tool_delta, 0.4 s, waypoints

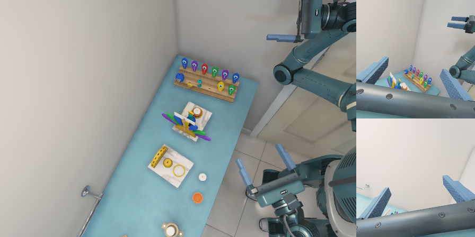R 243 554 530, -99 7 13, 10 -33 94, 110. L 194 673 159, -34 7 94, 94 5 34, 110. Base. Camera 1163, -4 93 37, 100 4 0

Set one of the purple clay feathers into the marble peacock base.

R501500501 L501499500500500500500 B594547444
